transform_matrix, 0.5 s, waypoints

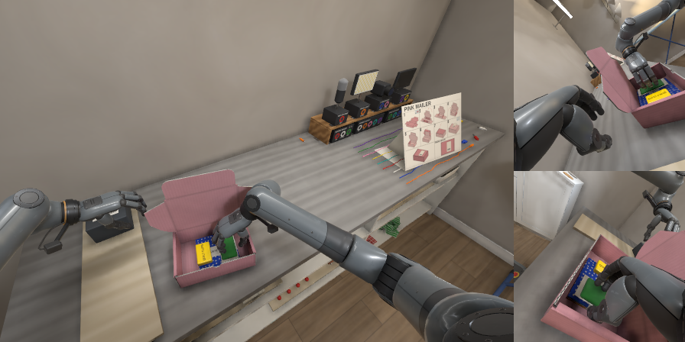R 512 -58 846, -1 4 -100, 4 100 4, 39, tips 16 19 124, 26 75 125, 6 75 125, -15 75 121. L 622 207 950, 16 -38 -91, -35 84 -41, 39, tips 17 -19 124, 26 -75 124, 6 -75 125, -15 -75 121. Base. Camera 133 -25 1475, 73 -22 -65, -29 -96 0
right matrix: -0.999 0.041 -0.011 0.512 0.041 0.998 0.040 -0.058 0.013 0.040 -0.999 0.846; gripper: 0.039; thumb: 0.016 0.019 0.124; index: 0.026 0.075 0.125; middle: 0.006 0.075 0.125; ring: -0.015 0.075 0.121
left matrix: -0.922 -0.354 0.156 0.622 -0.386 0.839 -0.382 0.207 0.004 -0.413 -0.911 0.950; gripper: 0.039; thumb: 0.017 -0.019 0.124; index: 0.026 -0.075 0.124; middle: 0.006 -0.075 0.125; ring: -0.015 -0.075 0.121
base: 0.000 0.000 0.000

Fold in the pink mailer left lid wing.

right matrix: -0.999 0.043 -0.009 0.512 0.042 0.998 0.039 -0.058 0.010 0.039 -0.999 0.847; middle: 0.006 0.074 0.125; ring: -0.015 0.074 0.121
left matrix: -0.921 -0.355 0.163 0.623 -0.391 0.840 -0.377 0.175 -0.002 -0.411 -0.912 0.951; gripper: 0.040; ring: -0.015 -0.076 0.121
